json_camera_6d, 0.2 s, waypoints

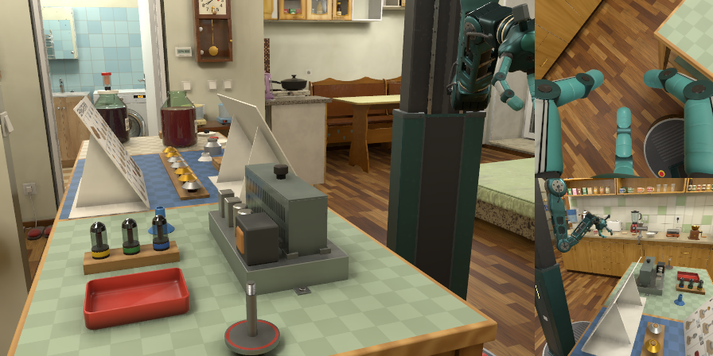R 451 -125 776, -8 90 -43, -47 35 81, 51, tips 0 -34 153, 29 17 153, -29 17 153. Base. Camera 1215, -2 -97 -25
{"arm": {"position": [0.451, -0.125, 0.776], "rotation": [-0.882, -0.260, -0.393, -0.465, 0.347, 0.814], "gripper": 0.051, "thumb": [0.000, -0.034, 0.153], "index": [0.029, 0.017, 0.153], "middle": [-0.029, 0.017, 0.153]}, "base": [0.000, 0.000, 0.000]}

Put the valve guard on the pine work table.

{"arm": {"position": [0.451, -0.124, 0.775], "rotation": [-0.882, -0.259, -0.394, -0.465, 0.346, 0.815], "gripper": 0.052, "thumb": [0.000, -0.034, 0.153], "index": [0.030, 0.017, 0.153], "middle": [-0.030, 0.017, 0.153]}, "base": [0.009, 0.000, -0.047]}
